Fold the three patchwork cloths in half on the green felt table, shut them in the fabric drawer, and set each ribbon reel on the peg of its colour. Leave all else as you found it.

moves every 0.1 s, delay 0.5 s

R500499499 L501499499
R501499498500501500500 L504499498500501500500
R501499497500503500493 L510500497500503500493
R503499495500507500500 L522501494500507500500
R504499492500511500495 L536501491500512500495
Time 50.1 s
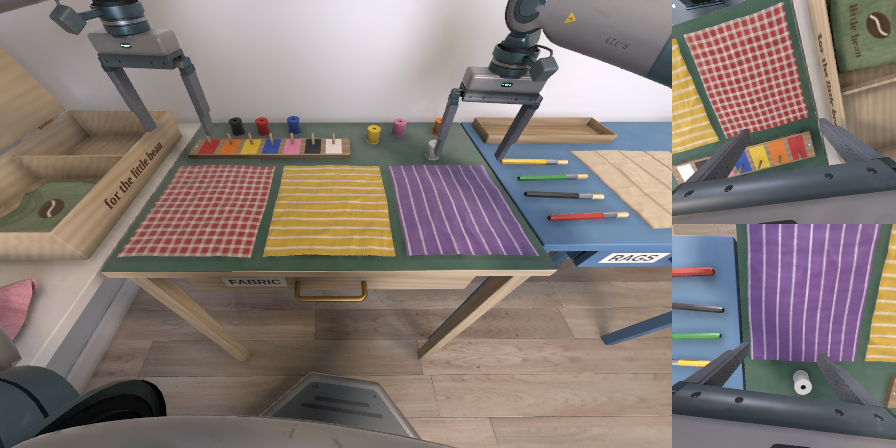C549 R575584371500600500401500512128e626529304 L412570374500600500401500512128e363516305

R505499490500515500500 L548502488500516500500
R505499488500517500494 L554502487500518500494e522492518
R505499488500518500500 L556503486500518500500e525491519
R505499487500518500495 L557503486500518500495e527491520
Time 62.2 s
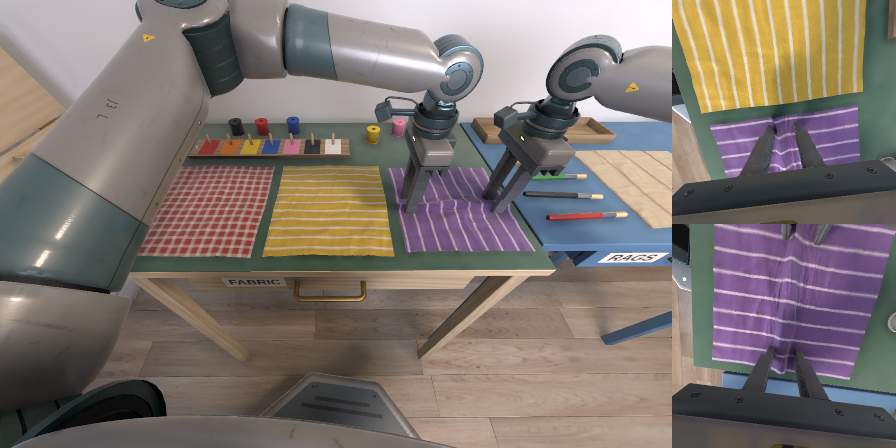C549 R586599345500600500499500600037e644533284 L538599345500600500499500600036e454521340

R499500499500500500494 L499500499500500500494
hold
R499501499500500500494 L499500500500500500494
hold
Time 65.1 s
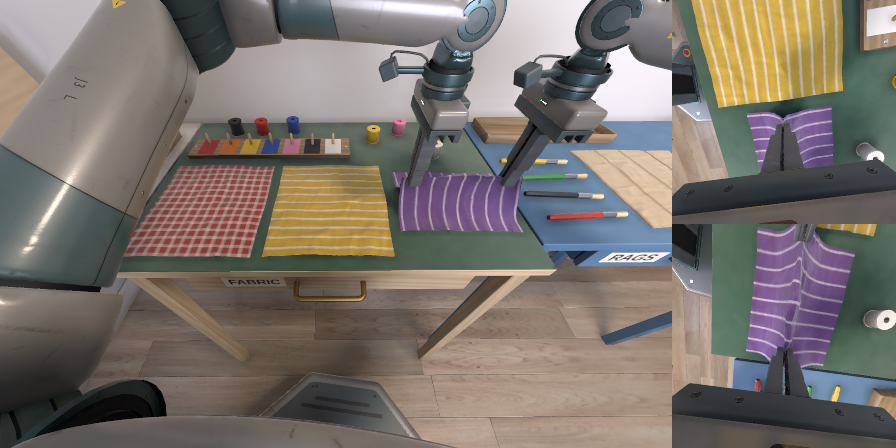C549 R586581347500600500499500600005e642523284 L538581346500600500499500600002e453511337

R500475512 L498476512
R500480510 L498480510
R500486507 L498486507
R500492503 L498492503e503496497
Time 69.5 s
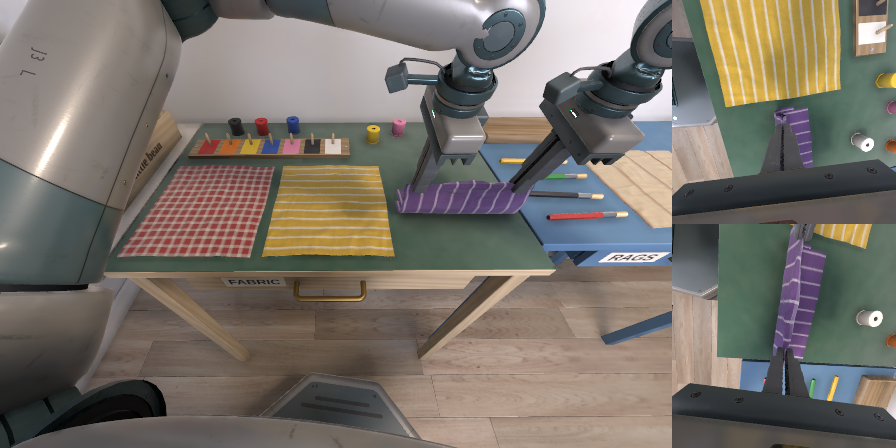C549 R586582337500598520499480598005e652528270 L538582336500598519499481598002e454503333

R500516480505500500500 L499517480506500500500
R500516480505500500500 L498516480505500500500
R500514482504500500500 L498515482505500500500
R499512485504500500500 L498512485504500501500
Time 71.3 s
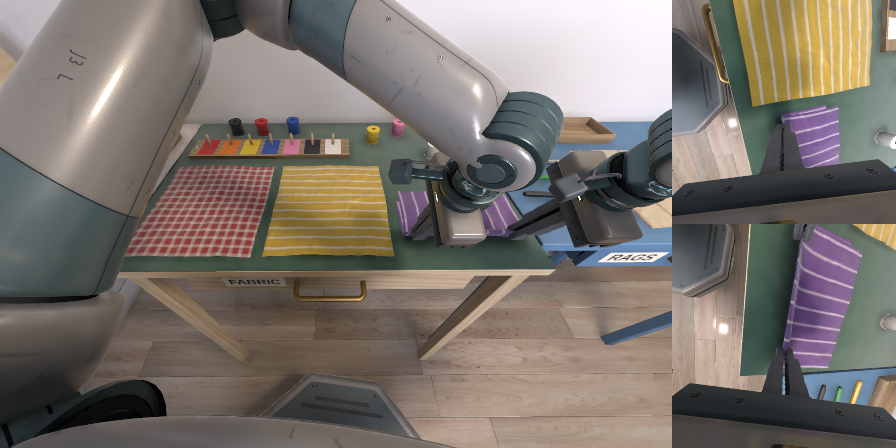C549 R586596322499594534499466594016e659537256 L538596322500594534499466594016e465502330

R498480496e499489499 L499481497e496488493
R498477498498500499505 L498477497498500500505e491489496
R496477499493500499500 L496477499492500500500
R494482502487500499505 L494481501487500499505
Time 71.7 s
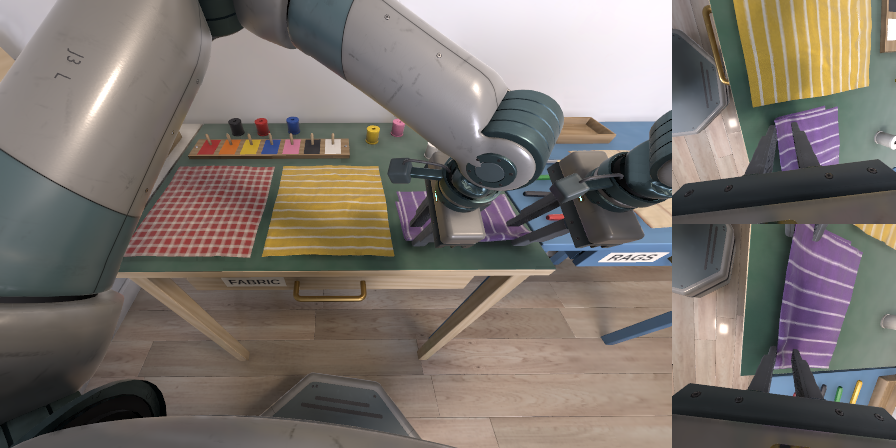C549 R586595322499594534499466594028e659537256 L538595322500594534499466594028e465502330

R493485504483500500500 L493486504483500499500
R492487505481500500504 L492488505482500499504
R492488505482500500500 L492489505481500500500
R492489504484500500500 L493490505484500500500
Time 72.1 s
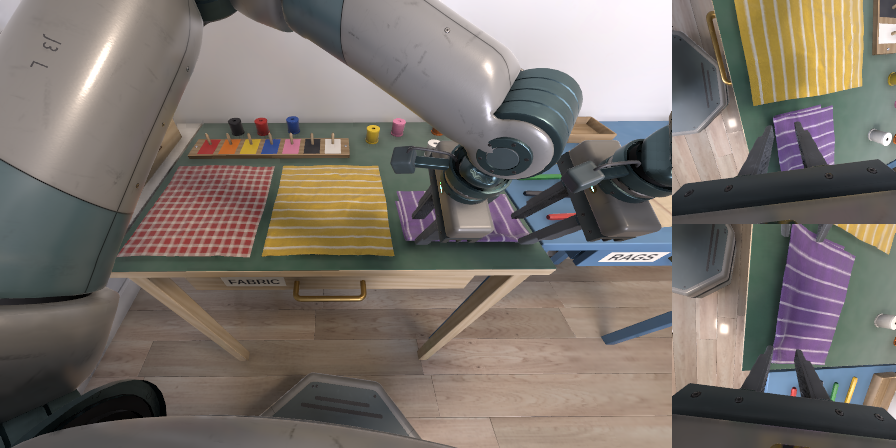C549 R586589321500594533499467594039e658532257 L537589321500594533500467594039e462498329

R494492503488500500500 L495492503488500500500
R496494501492500500500 L497494502493500500500
R498497500 L498497500496500500500
R499498499499500499503 L499498499499500500503
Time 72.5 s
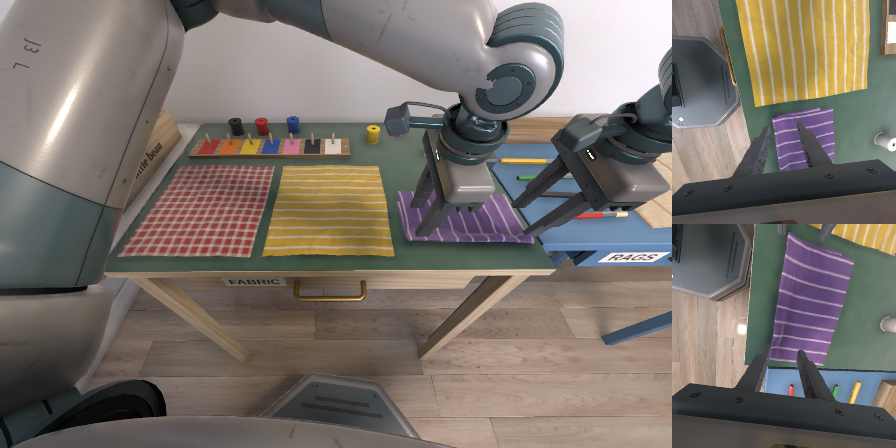C549 R584584323500599512499488599048e653527267 L535584322500599512499488599048e453503333

hold
hold
L499499499500500500500
R499499500500500500503
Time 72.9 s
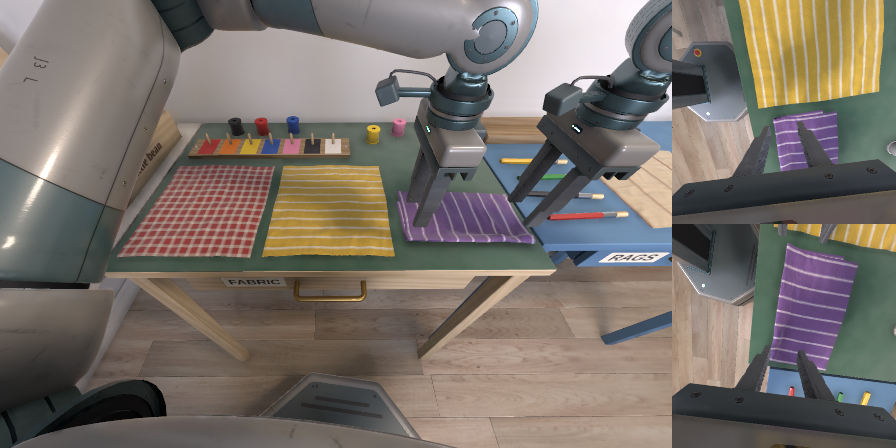C549 R583582324500600500499500600048e649525273 L534582323500600501499499600048e450507335

R499499500500500500503
hold
R499499499
hold
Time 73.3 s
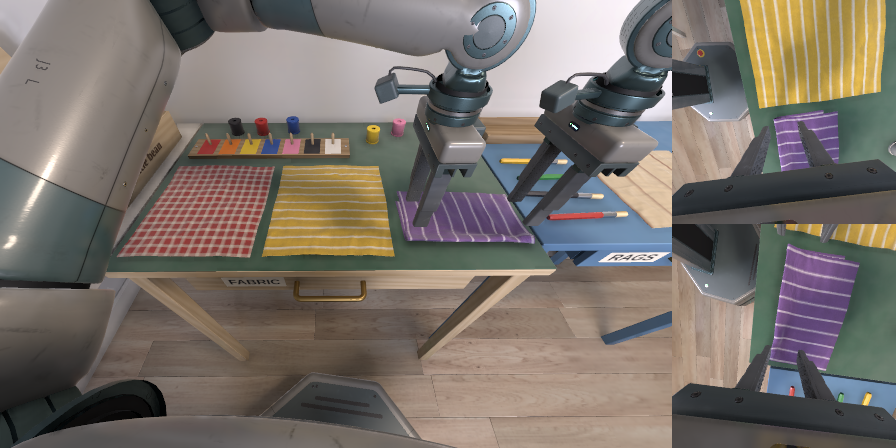C549 R582582324500600500499500600048e649525273 L534582323500600500499500600051e450507335

hold
R493499501 L492500502
R485499504 L484500504
R469500509e483491525 L469500510e470501503
R456500514e474487535 L457500514e458502503
R447500517e466485542 L447500517e448503502
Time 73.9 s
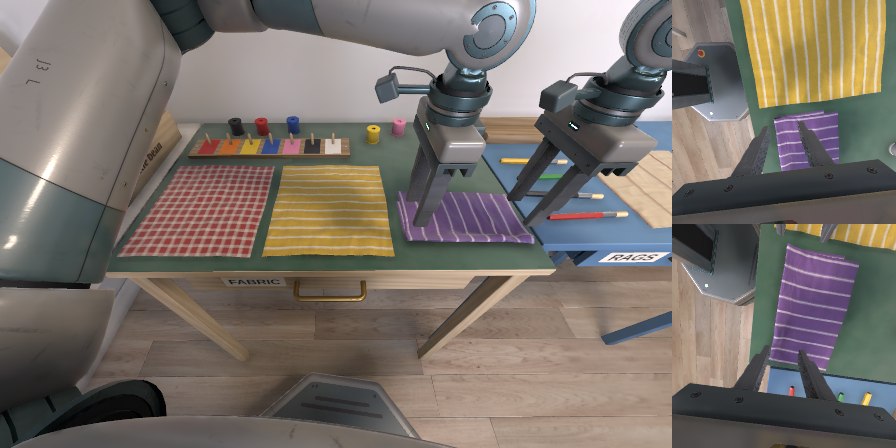C549 R582582324500600500499500600051e649525273 L534582323500600500499500600051e450507335

R443500518 L443500517e444507501
R441500518 L442500518e443508498
R441500518501500501503 L442500518500500500503e443509496
R440500518 L441500519
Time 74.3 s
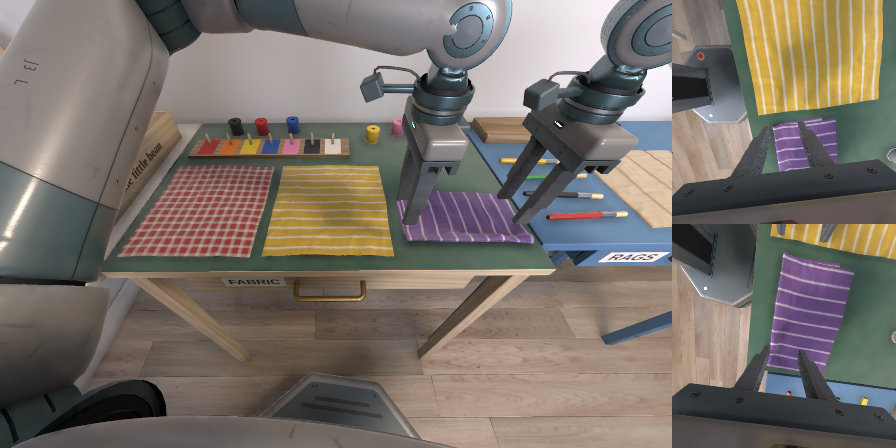C549 R574582327500600500499500600051e644522280 L526582326500600500499500600051e441507336

R440500519 L441500519
R441500519500500500500 L441501519
R441501519 L441501518
R442501518e447496532 L442502518e449512484
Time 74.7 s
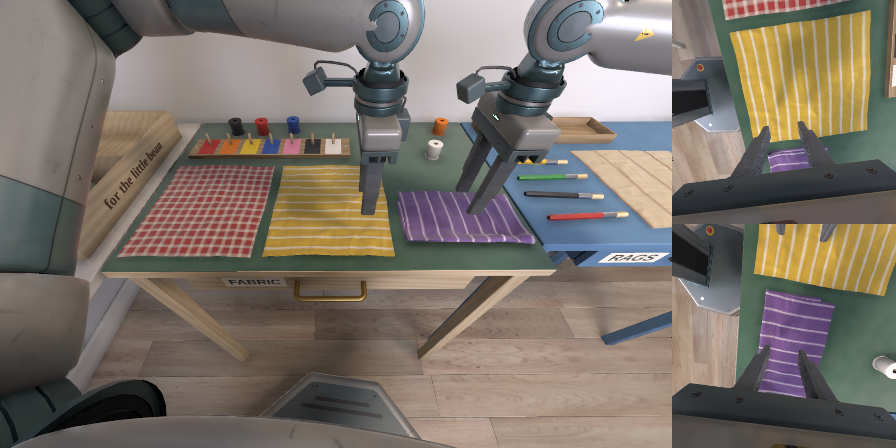C549 R553582334500600500499500600051e631517295 L505582333501600500499500600054e422509335

R444505517e449498528 L444505517
R456518513 L456518514
R470532509 L470532509
R485535505 L486535504
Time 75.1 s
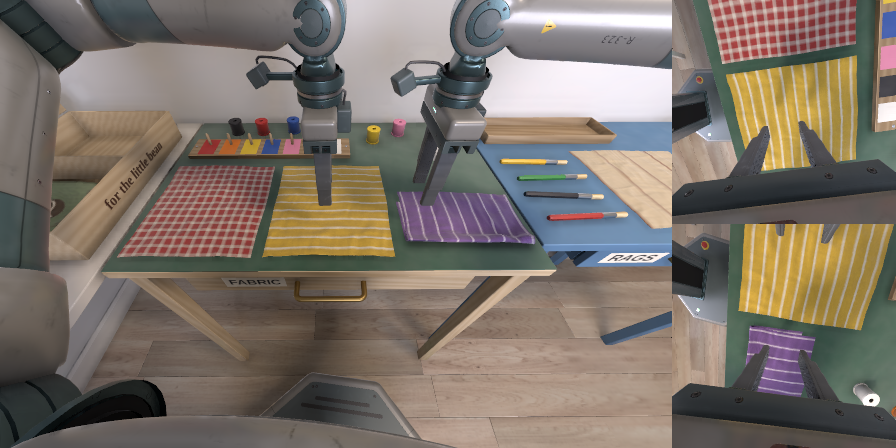C549 R533583340501600499499501600054e614515308 L485583340501600500499500600054e403514332

R495529502 L495529502
R500519499 L500518500
R501513498 L501513498
R501510499 L501509498
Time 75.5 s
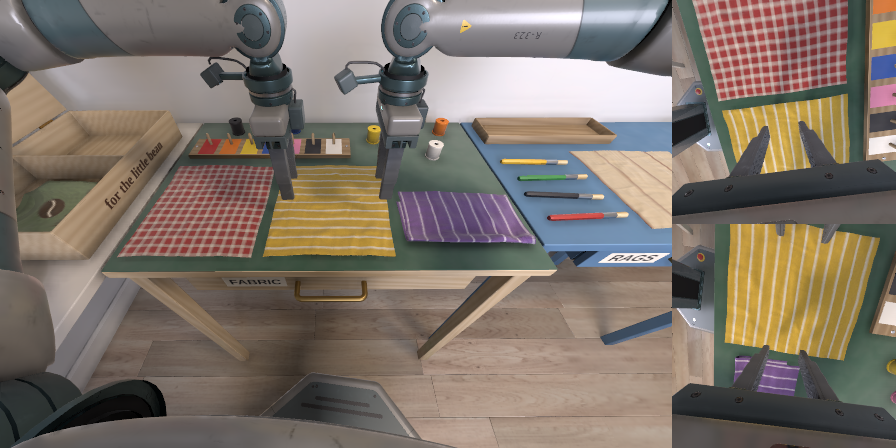C549 R520588345501600499499501600054e600516317 L472588344501600500499500600054e389519327

R500508499 L500508499
hold
R500502499
hold
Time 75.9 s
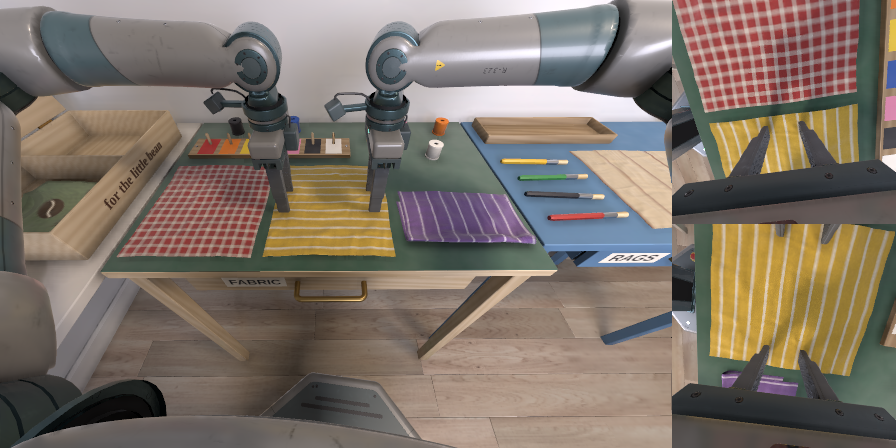C549 R518597345500600500499500600054e598521319 L470597345501600500499500600054e387524328

hold
hold
R500501499500500500493 L501500499500500501494
hold
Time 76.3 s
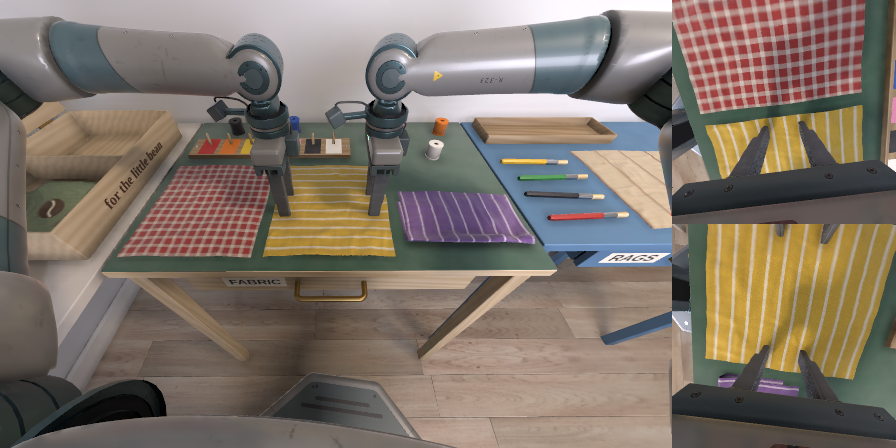C549 R518598345500600500499500600054e598522319 L470598345501600500499500600054e387526328

hold
hold
hold
hold
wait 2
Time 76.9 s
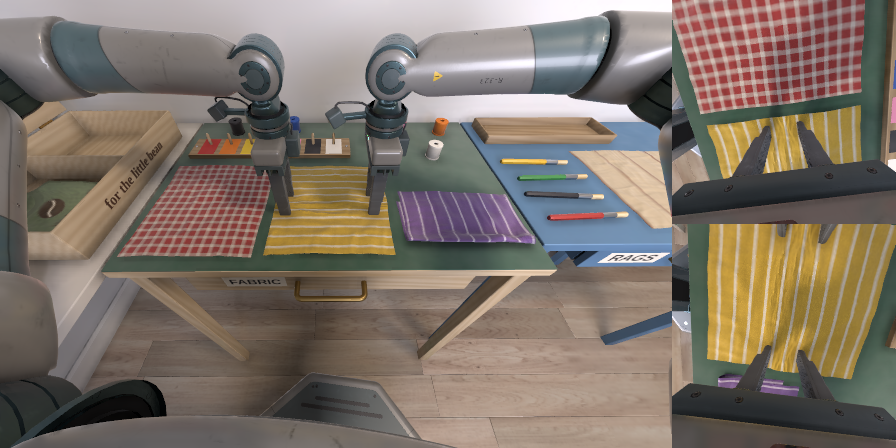C549 R518598345500600500499500600047e598522319 L470598345500600500499500600048e387525329

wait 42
R500501499500500500493 L501500499500500499492
hold
hold
hold
R501501499500500500493 L500500499500500500493
hold
R501501499500500500492 L500500499500500500493
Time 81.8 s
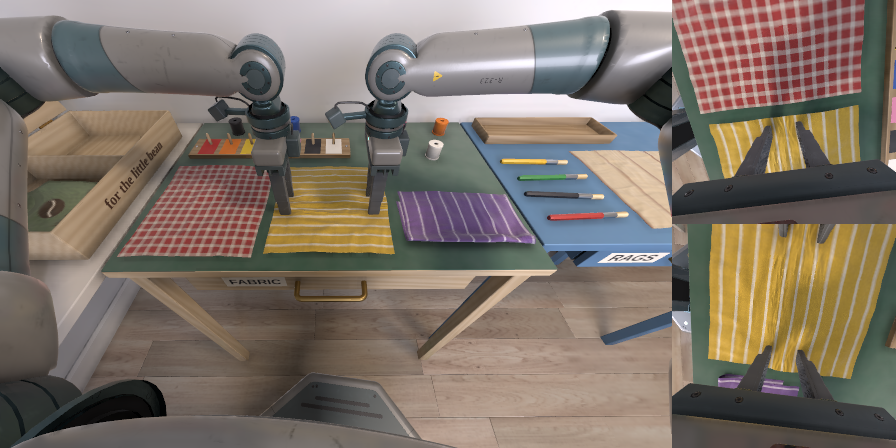C549 R518598345500600500499500600041e598522319 L470598345500600500499500600040e387526329

hold
R500501498500500500493 L500500499500500500493
hold
R501501498500500500493 L500501500500500500493
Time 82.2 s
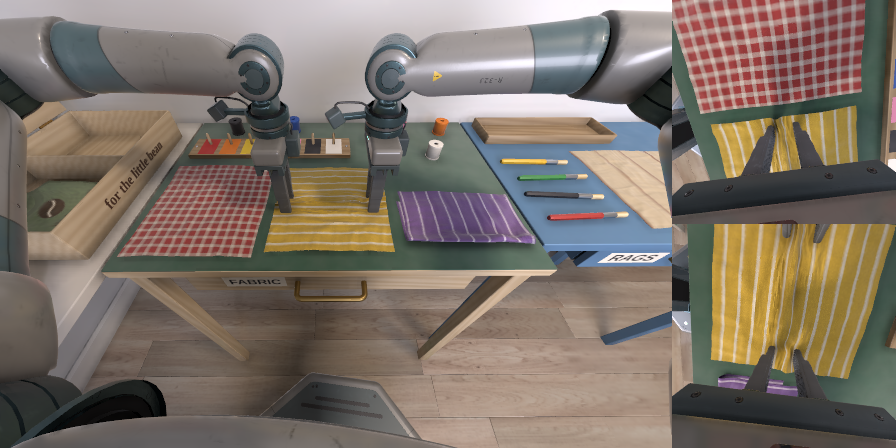C549 R518598345500600500499500600034e598522319 L470598345500600500499500600033e387526329

hold
R501501498499500500493 L501500500500500500493
R501501499499500500493 L501500500501500501493
R500501499 L501500500501500501495
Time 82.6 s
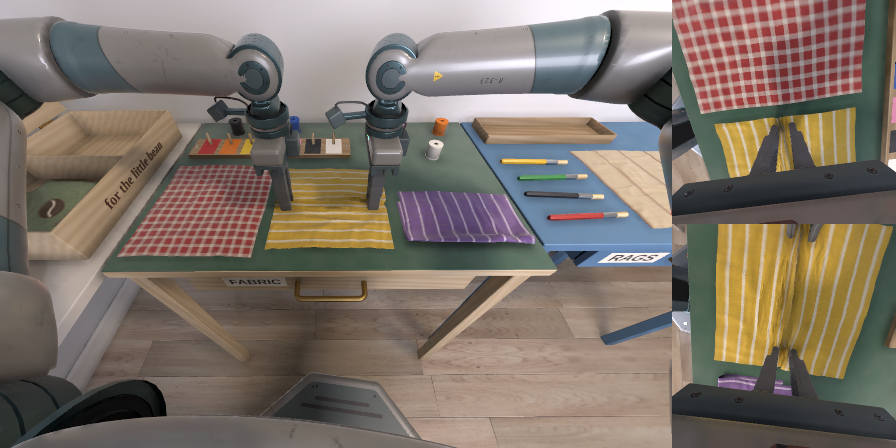C549 R518598346500600500500500600020e598522319 L470598345500600500499500600020e387526329

R500501499500500500495
L500500499500500500500
hold
hold
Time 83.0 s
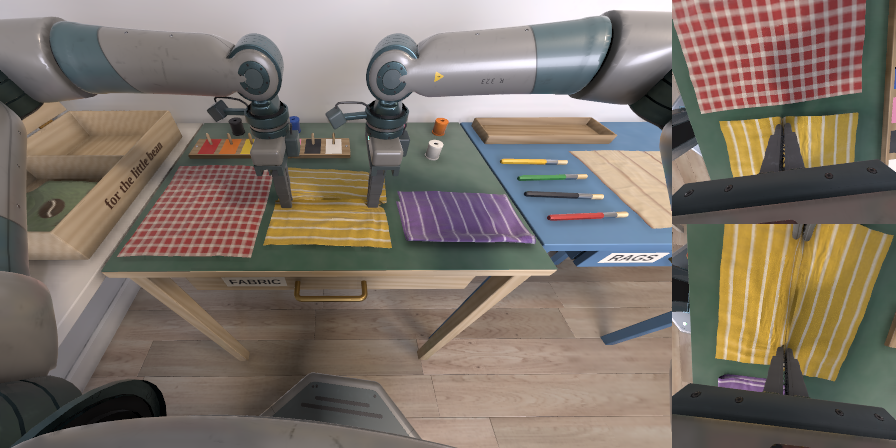C549 R518598345500600500500500600003e599522319 L470598345500600500499500600003e387526329

hold
hold
hold
R501497499 L500497499
